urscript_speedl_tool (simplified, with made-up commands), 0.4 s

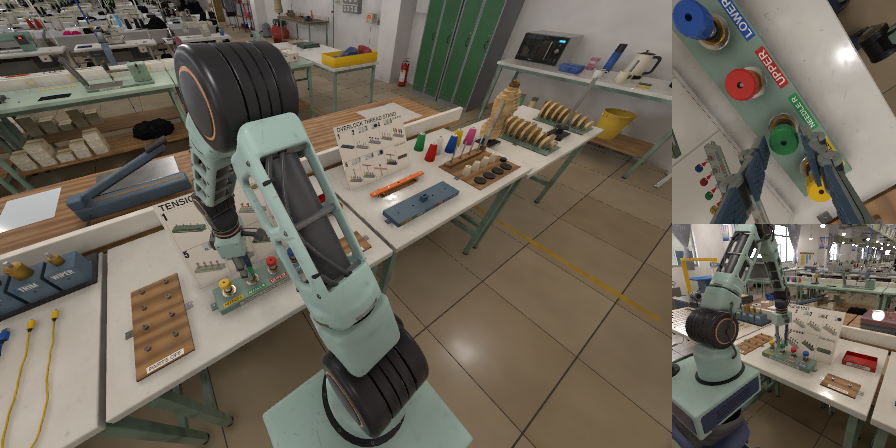R -277 624 417, 0 100 1, 23 1 -97, 39. Base. Camera 725, 0 71 70, 100 0 0

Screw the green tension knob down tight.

speedl(in_tool([0.001, 0.000, 0.000, 0.00, 0.00, -2.22]), a=5)
rq_move(183)
set_base([0.000, 0.000, 0.000])
